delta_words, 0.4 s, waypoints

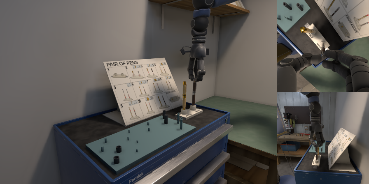R 279 151 840, 0 100 0, 1 0 100, 3, tips 0 -14 158, 15 13 160, -15 9 159. Base. Camera 312, -1 23 97, 100 2 0

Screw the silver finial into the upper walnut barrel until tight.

R left 1 near 5 cw 32 close 3t500503499i500495499m500499500 B500500500
